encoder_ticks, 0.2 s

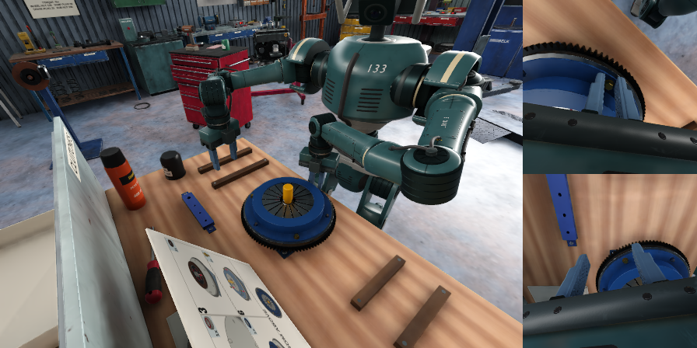R joints 79 42 -72 101 -95 103 141, 464 -188 190, -1 0 -100, -99 -10 1, 60. L joints 82 15 -100 126 -105 85 -49, 260 9 86, 2 1 -100, -32 95 0, 16. Torso joints 484. Base. Camera 777 347 593, -52 -61 -60, -74 68 -5
2950,2529,1234,3199,963,3217,3655,60,2977,2222,907,3480,859,3021,1490,16,484,0,0,2048

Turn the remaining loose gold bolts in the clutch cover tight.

2950,2529,1234,3199,963,3217,3655,60,2972,2221,912,3476,858,3027,1555,16,484,0,0,2048
